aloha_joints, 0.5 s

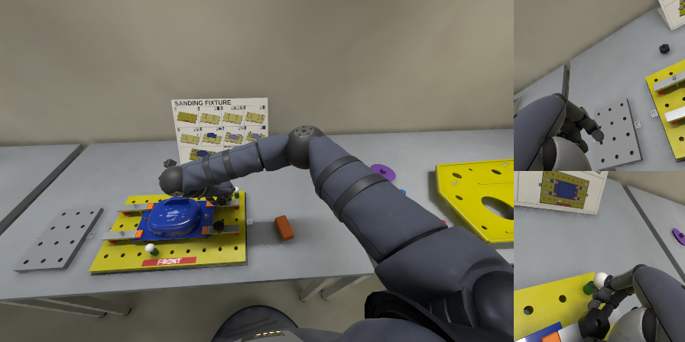R joints 86 -2 -104 83 67 -107 146, 504 20 83, 0 0 -100, 48 -88 0, 26, tips 13 26 124, 25 67 125, 6 68 125, -10 43 56, -22 42 51. L joints 87 111 -65 125 91 -73 22, 360 469 303, 0 0 -100, -100 -9 0, 20, tips 15 -23 124, 15 -71 125, 6 -43 74, -10 -40 66, -21 -39 60. Torso joints 735. Base. Head -14 46. Camera 128 -18 598, 67 -16 -72, -24 -97 0
[1.518, 1.938, -1.127, 2.184, 1.591, -1.280, 0.376, 0.21, 0.015, -0.023, 0.124, 0.015, -0.071, 0.125, 0.006, -0.043, 0.074, -0.010, -0.040, 0.066, -0.021, -0.039, 0.060, 1.497, -0.034, -1.819, 1.448, 1.174, -1.862, 2.557, 0.28, 0.013, 0.026, 0.124, 0.025, 0.067, 0.125, 0.006, 0.068, 0.125, -0.010, 0.043, 0.056, -0.022, 0.042, 0.051, 0.735, 0.000, 0.000, 0.000, -0.239, 0.804]

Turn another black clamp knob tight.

[1.518, 1.941, -1.130, 2.185, 1.590, -1.276, 0.375, 0.20, 0.015, -0.023, 0.124, 0.015, -0.071, 0.125, 0.006, -0.044, 0.074, -0.010, -0.040, 0.066, -0.021, -0.039, 0.060, 1.443, -0.058, -1.752, 1.365, 1.176, -1.948, 2.636, 0.12, 0.025, 0.059, 0.111, 0.021, 0.051, 0.120, 0.005, 0.052, 0.118, -0.011, 0.042, 0.056, -0.021, 0.041, 0.051, 0.736, 0.000, 0.000, 0.000, -0.237, 0.805]
